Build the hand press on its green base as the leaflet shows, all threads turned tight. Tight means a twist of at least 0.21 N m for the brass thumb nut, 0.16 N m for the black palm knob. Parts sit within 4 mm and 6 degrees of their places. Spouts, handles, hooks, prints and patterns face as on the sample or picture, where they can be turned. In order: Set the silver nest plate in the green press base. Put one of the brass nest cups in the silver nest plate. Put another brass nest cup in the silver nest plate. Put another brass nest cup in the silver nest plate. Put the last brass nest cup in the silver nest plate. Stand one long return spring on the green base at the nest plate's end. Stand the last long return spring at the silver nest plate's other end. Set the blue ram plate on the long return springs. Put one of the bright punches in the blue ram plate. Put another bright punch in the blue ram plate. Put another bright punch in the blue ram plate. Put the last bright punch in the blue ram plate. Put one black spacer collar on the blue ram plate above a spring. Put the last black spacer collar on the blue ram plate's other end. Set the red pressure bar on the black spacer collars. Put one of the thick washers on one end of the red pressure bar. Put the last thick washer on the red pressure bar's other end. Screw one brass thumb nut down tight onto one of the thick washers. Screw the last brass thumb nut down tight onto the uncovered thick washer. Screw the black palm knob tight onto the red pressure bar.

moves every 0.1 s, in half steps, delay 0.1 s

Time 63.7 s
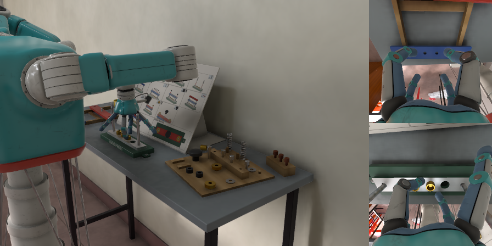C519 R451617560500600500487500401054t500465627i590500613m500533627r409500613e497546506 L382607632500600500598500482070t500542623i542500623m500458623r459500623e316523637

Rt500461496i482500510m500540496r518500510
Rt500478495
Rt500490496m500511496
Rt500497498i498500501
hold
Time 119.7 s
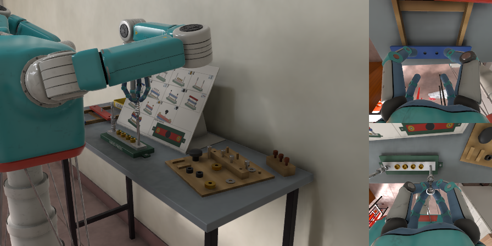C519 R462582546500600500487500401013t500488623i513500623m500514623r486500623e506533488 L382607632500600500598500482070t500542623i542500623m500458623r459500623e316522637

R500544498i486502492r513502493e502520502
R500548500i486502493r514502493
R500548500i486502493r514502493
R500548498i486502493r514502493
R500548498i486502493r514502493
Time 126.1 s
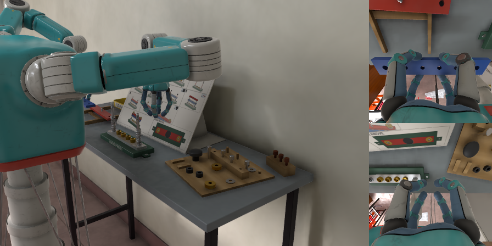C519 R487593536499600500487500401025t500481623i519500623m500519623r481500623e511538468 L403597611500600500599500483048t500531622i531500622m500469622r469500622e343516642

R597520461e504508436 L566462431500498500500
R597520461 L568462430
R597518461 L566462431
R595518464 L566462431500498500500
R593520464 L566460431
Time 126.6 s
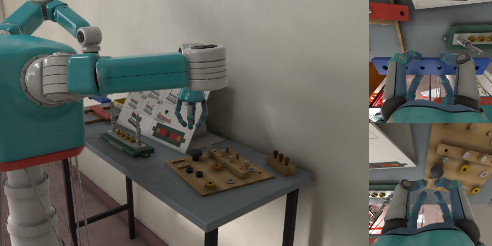C519 R514599526499600500487500401025t500481623i519500623m500519623r481500623e512540453 L422587591499600500599501485048t500531622i531500622m500469622r469500622e370509636

R583524466 L568462428
R568524473502500498500 L568462430500498498500
R543524482 L566462431
R521518490 L564464431e566480441
R506510497 L559470436
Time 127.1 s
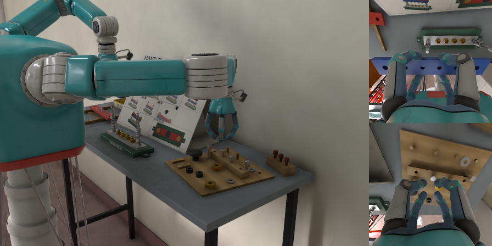C519 R530606519500600500487500401025t500481623i519500623m500519623r481500623e511543449 L440578571500600500599500486048t500531622i531500622m500469622r469500622e391504621

L549480446500498500500
L532496465
L517504483
L505504493
L500500498500500498500
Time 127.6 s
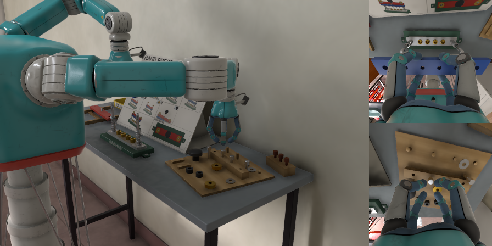C519 R530607519500600500487500401025t500481623i519500623m500519623r481500623e511544449 L449577563499600500599501487048t500531622i531500622m500469622r469500622e400505613

hold
hold
hold
L500506498
L500518498
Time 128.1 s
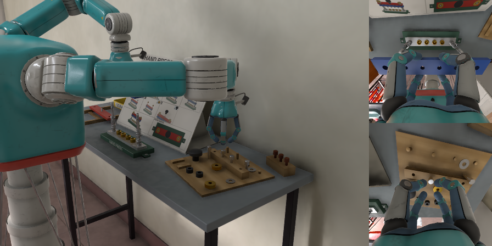C519 R530607519500600500487500401025t500481623i519500623m500519623r481500623e511544449 L449577563500600500599500487048t500531622i531500622m500469622r469500622e400505613

L498534500
L498546500
L500544500
L500532498
L498522498
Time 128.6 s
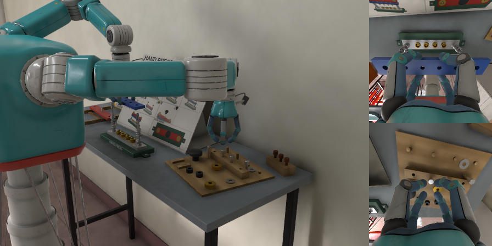C519 R530607519500600500487500401025t500481623i519500623m500519623r481500623e511544449 L449588563500600500599500487048t500531622i531500622m500469622r469500622e403510614

L498514498
L500510500
L500510500
L498514498
L498518498
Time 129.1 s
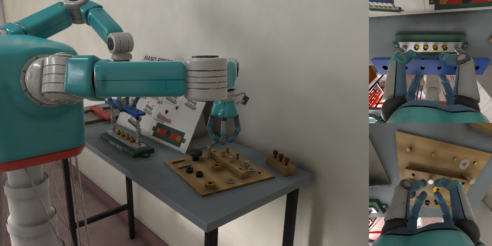C519 R530607519500600500487500401025t500481623i519500623m500519623r481500623e511544449 L449594563500600500599500487048t500531622i531500622m500469622r469500622e405513614

L498520498
L498520498
L498520498
L500520500
L500520500
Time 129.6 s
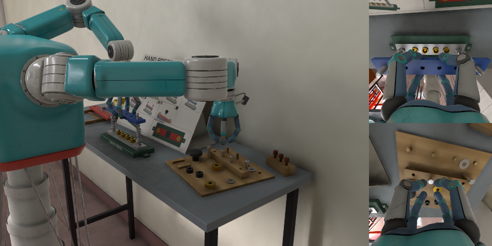C519 R530607519500600500487500401025t500481623i519500623m500519623r481500623e511544449 L449600563500600500599500487048t500531622i531500622m500469622r469500622e406517614

L498516498
L498512498
L498508498
L500504500
Li469501485m499531485r531501486
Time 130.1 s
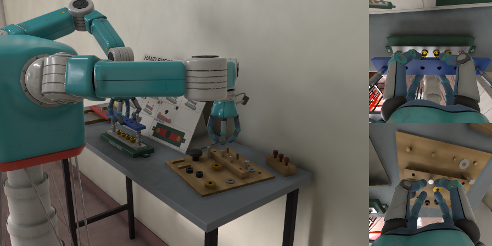C519 R530607519500600500487500401025t500481623i519500623m500519623r481500623e511544449 L449605563500600500599500487048t500531622i531500622m500469622r469500622e407519614

L498496498i469501485m499531485r531501486
Li469501485m499531485r531501486
Li469501485m499531485r531501486
Li469501485m499531484r531501485
Lt500484494i476501490m499524490r524501491
Lt500494499i491500498m500509498r509500498
Lt500501500i501500500m500499500r499500500
Lt500502500i502500500m500498500r498500500
Lt500503500i502500500m500497500r497500500
Lt500503500i503500500m500497500r497500500
Lt500506500i506500500m500493500r493500500
Lt500506500i507500500m500493500r493500500
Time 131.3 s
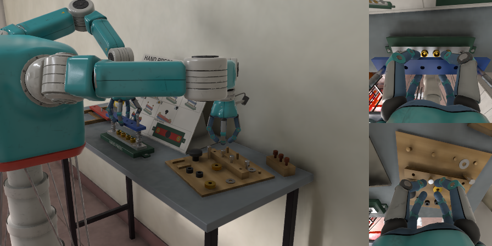C519 R530607519500600500487500401025t500481623i519500623m500519623r481500623e511544449 L449605563500600500599500487059t500536623i536500623m500464622r464500623e407519614

Lt500504500i505500500m500495500r495500500
Lm500498501
hold
Li500500501
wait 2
R500508498
R498520498
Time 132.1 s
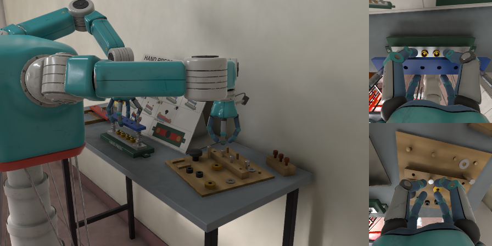C519 R530608519500600500487500401025t500481623i519500623m500519623r481500623e511544449 L449605563500600500599500487068t500540623i541500623m500459623r459500623e407519614

R498528498
R498528498
R498524498
R498518498
R500508498
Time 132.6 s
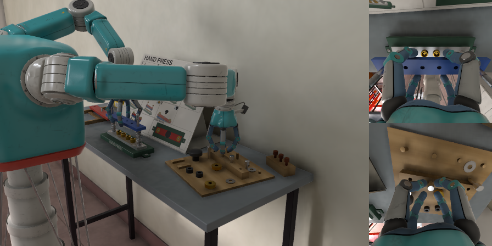C519 R530616519500600500487500401025t500481623i519500623m500519623r481500623e511548450 L449605563500600500599500487068t500540623i541500623m500459623r459500623e407519614

hold
hold
Rt500505500i495500500m500496500r504500500
Ri494500500m500495500r505500500
Rt500506500m500495500r505500500
Rt500506500i494500500m500494500r505500500
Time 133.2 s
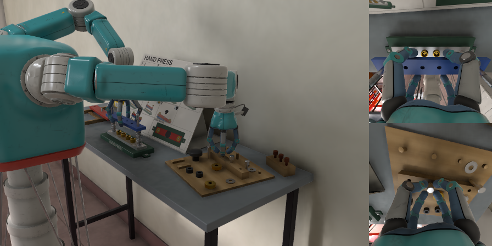C519 R530616519500600500487500401016t500486623i515500624m500515623r485500623e511548450 L449605563500600500599500487068t500540623i541500623m500459623r459500623e407519614

Rt500505500i494500500m500494500r505500500
Rt500506500i494500500m500494500r505500500
Rt500502499i497500499m500497499r502500499
Rt500505496i492500495m500492495r507500496
Rt500509494i487500492m500487492r512500493
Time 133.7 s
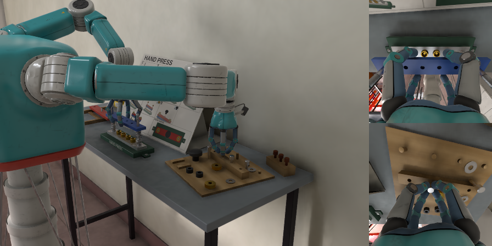C519 R530615519500600500487500401010t500489623i511500624m500513624r488500623e511548450 L449605563500600500599500487068t500540623i541500623m500459623r459500623e407519614

Rt500511494i485500491m500485491r514500492
Rt500510495
hold
hold
R498486498 L498488500
R498474498 L498474500
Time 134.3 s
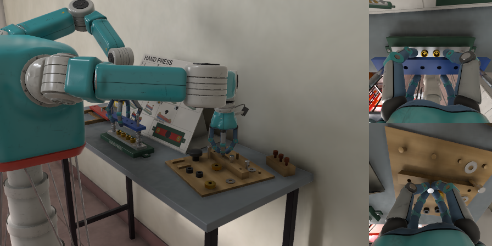C519 R530615519500600500487500401009t500490623i511500623m500512623r488500623e511547450 L449604563500600500599500487068t500540623i540500623m500459623r459500623e407518614

R498464500 L498456500
R496456501 L497438505
R485442505 L486428523e463458517
R472434513 L476430545500502500500t500502501i502500500m500499500r499500501e445458533
R449440530 L464456570
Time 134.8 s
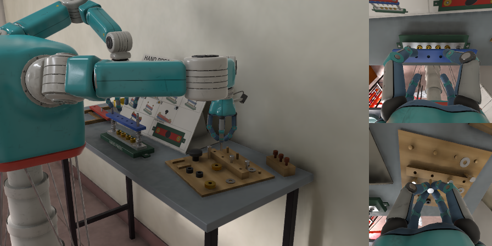C519 R526600521500600501487501401009t500490623i511500623m500512623r488500623e511542450 L446587570500600500599500486069t500541623i541500623m500459623r459500623e399509618

R427454542 L457486585500502500500
R414472549e500484543 L454506592500504500500m500499500
R410482552 L454510592500504500500
R412484551 L454510590
R412484551 L456510592500502500500
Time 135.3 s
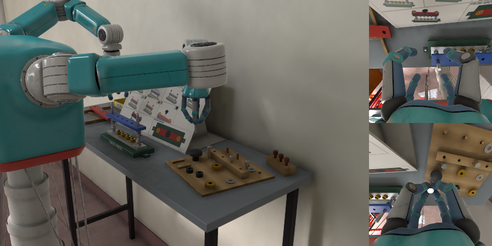C519 R502594536501600500487501401009t500490623i511500623m500512623r488500623e512538462 L434589596500600500599500484071t500542624i542500623m500458623r458500624e378511634

R410486552 L456512592500504502500e425512534
R410486552 L456512590e428508526
R412486549 L456510590502504500500
R412486549 L454512590
R410484552 L454510592500502500500
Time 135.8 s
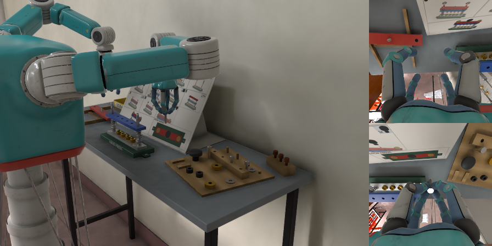C519 R480591549501600501487501401009t500490623i511500623m500512623r488500623e509537482 L423593620500600500598500481071t500542624i542500623m500458623r458500624e357516641

R410484552 L456512590500504500500
R412484551 L457516587
R412486551 L459524583500502500500
R412486551500500502500 L468538567500502500500e474518505
R414486549 L478546545e491514504
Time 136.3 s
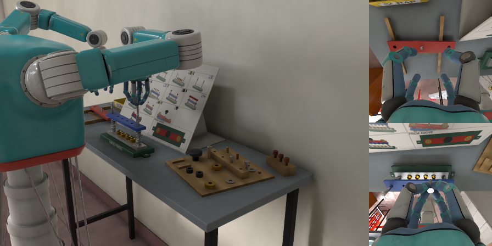C519 R456588564500600500487500401009t500490623i511500623m500512623r488500623e498535504 L412600643500600499598500478071t500542624i542500623m500458623r458500624e344521644

R423492543500500500500 L488538523
R434500537 L495526507
R456508525 L498512500
R478512510
R492508501
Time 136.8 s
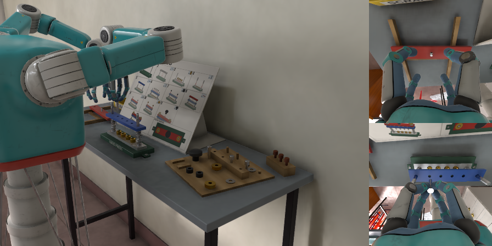C519 R441589573500600500487500401009t500490623i511500623m500512623r488500623e487535517 L411607646500600500598500478071t500542624i542500623m500458623r458500624e344523644

hold
hold
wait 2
R502506500
R502516500
R502516500
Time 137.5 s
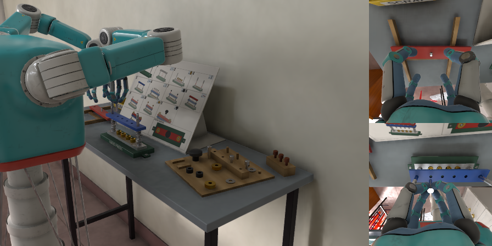C519 R442591573500600500487500401009t500490623i511500623m500512623r488500623e488536517 L411606646500600500598500478071t500542624i542500623m500458623r458500624e344523644

R500512500
R498512500
R498512498
R500516498
R500522498
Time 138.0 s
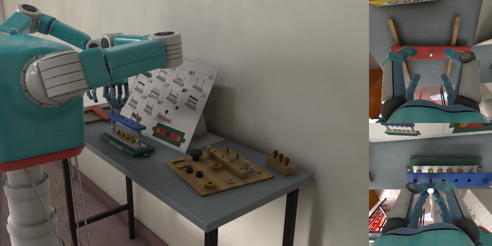C519 R442595573500600500487500401009t500490623i511500623m500512623r488500623e488539517 L411606646500600500598500478071t500542624i542500623m500458623r458500624e344523644

R498524500
R498522500
R500516498
R500510498
R500504500
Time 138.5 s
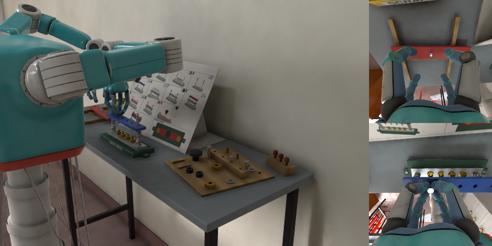C519 R442601573500600500487500401009t500490623i511500623m500512623r488500623e488542517 L411606646500600500598500478071t500542624i542500623m500458623r458500624e344523644

R498500500
hold
L500498498
hold
hold
Rt500507496i489499494m500489495r510499495
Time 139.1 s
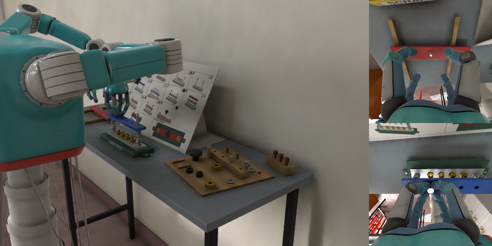C519 R442602573500600500487500401009t500490623i511500623m500512623r488500623e488542517 L411607646500600500598500478071t500542624i542500623m500458623r458500624e344523644

Rt500503499i496500499m500496499r503500499
Rt500499500i501500500m500501500r499500500
Rt500498500i502500500m500502500r498500500
Rt500497499i503500499m500503499r497500499
Rt500496499i504500499m500504499r496500499
R500498498t500495500i505500500m500504500r496500500
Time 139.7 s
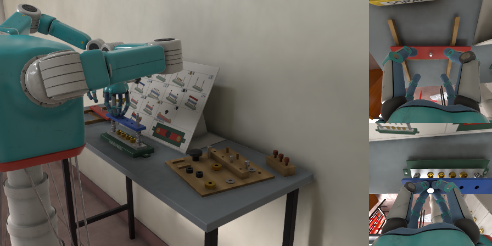C519 R442602573500600500487500401016t500486623i514500623m500515623r485500623e488542517 L411607646500600500598500478071t500542624i542500623m500458623r458500624e344523644

Ri504500500m500502500r498500500
R498496498
R498486498
R500474498
R507456495
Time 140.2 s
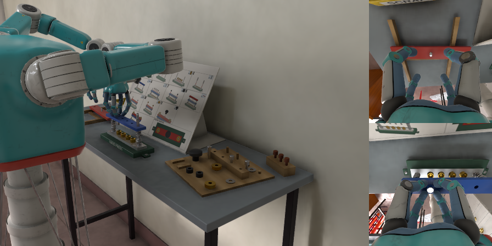C519 R442600573500600500487500401022t500482623i518500623m500517623r483500623e488541517 L411607646500600500598500478071t500542624i542500623m500458623r458500624e344523644

R516444487t500499500i501500500m500502500r498500501
R541450468
R568468449i501500500
R581488442r499500500
R584504439
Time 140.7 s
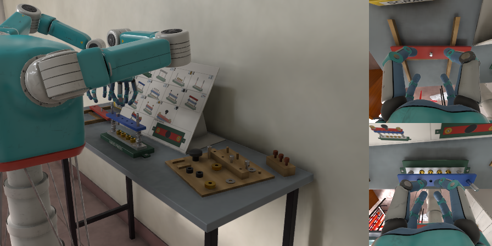C519 R453590565500600501487501401024t500481623i518500623m500519623r481500623e498536504 L411607646500600500598500478071t500542624i542500623m500458623r458500624e344523644

R584510439
R584510439
R584510439
R584510439
R584510439
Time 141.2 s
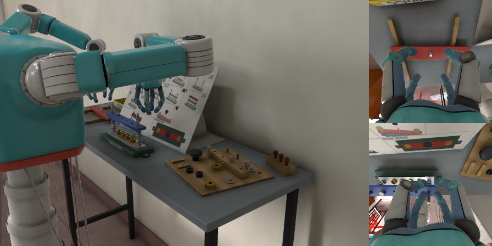C519 R479593546500600500487500401024t500481623i519500623m500519623r481500623e509538480 L411607646500600500598500478071t500542624i542500623m500458623r458500624e344523644

R584510439
R584510439
R585508441
R585508441e501496429
R582510440e497492431
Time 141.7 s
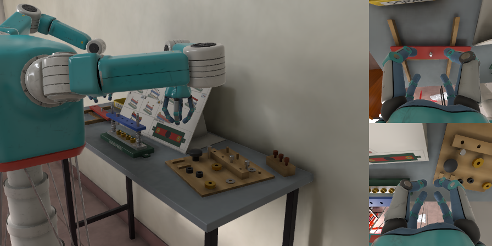C519 R503597529500600500487500401024t500481623i519500623m500519623r481500623e512539457 L411607646500600500598500478071t500542624i542500623m500458623r458500624e344523644

R582510440
R584510439
R587510441
R584510439
R582510440
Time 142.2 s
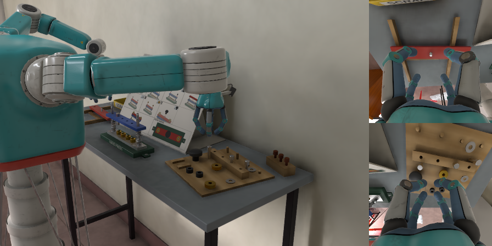C519 R526600512500600500487500401024t500481623i519500623m500519623r481500623e510539442 L411607646500600500598500478071t500542624i542500623m500458623r458500624e344523644

R583510442
R574514447
R559518458
R538518473
R517516485
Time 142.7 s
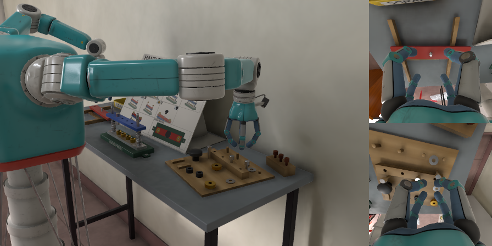C519 R544605500500600500487500401024t500481623i519500623m500519623r481500623e508541437 L411607646500600500598500478071t500542624i542500623m500458623r458500624e344523644

R505508495
hold
hold
hold
hold
R498504498
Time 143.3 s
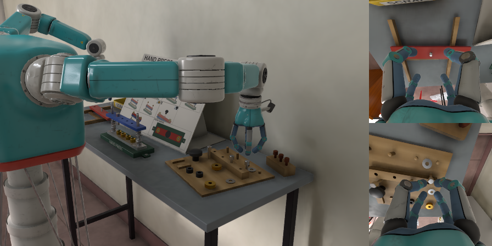C519 R545607499500600500487500401024t500481623i519500623m500519623r481500623e509541437 L411607646500600500598500478071t500542624i542500623m500458623r458500624e344523644

R498512498
R498522498
R500526498
R500524498
R498518498
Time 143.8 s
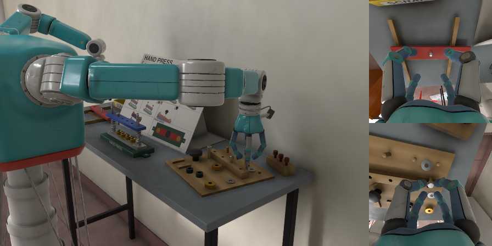C519 R545613499500600500487500401024t500481623i519500623m500519623r481500623e509544438 L411607646500600500598500478071t500542624i542500623m500458623r458500624e344523644

R498514498
R500512498
hold
hold
R498496500t500505500i496500500m500496500r505500500
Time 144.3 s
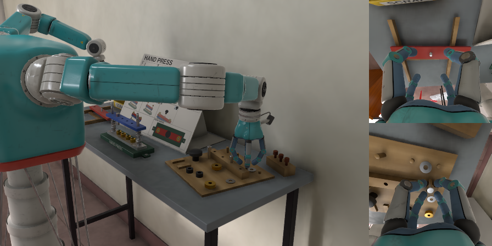C519 R545616499500600500487500401024t500482623i519500623m500519623r481500623e509545438 L411607646500600500598500478071t500542624i542500623m500458623r458500624e344523644

Ri495500500m500495500
Rt500506500i495500500m500495500r505500500
Rt500506500i495500500m500495500r506500500
Rt500505500i495500500m500495500r506500500
Rt500506500i495500500m500494500r506500500
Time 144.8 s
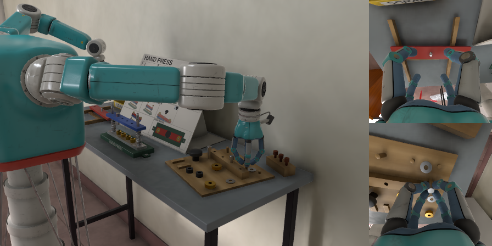C519 R545616499500600500487500401012t500489624i513500624m500514624r488500624e509545438 L411607646500600500598500478071t500542624i542500623m500458623r458500624e344523644

Rt500503498i497500498m500497498r503500498
Rt500506496i492500495m500492495r508500495
Rt500509494i487500492m500487492r513500492
Rt500510494i486500492m500485492r514500492
Ri487500493
hold
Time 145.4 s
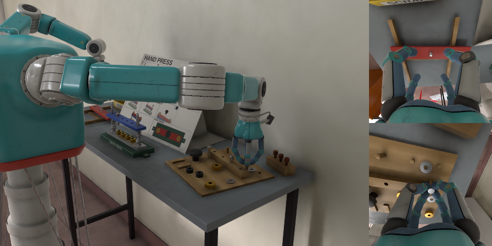C519 R545616499500600500487500401009t500490623i512500623m500513623r489500623e509545438 L411607646500600500598500478071t500542624i542500623m500458623r458500624e344523644

Rt500509495
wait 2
R500486498
R500474498
R498462500
R494454501
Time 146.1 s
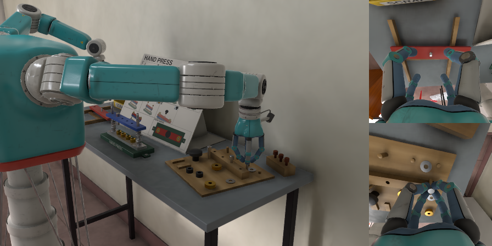C519 R545611499500600500487500401009t500490623i512500623m500513623r489500623e509544437 L411607646500600500598500478071t500542624i542500623m500458623r458500624e344523644

R483440507
R469432518
R445444535e499472506
R424460549e503480518
R415474555e504488522
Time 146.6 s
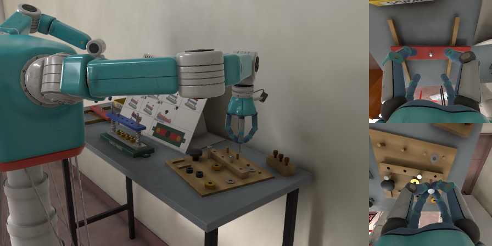C519 R536598505500600500487500401009t500490623i512500623m500513623r489500623e509537439 L411607646500600500598500478071t500542624i542500623m500458623r458500624e344523644

R413484557
R411488557
R411486557
R411486557
R411486557
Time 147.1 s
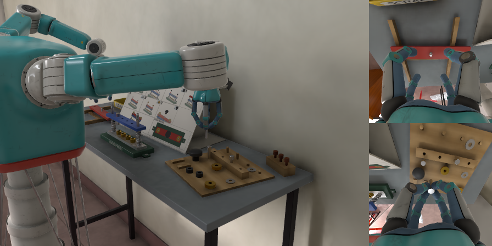C519 R512594521500600500487500401009t500490623i512500623m500513623r489500623e511536451 L411606646500600500598500478071t500542624i542500623m500458623r458500624e344524644

R411486557
R411488557
R411486557
R411486557
R411486557
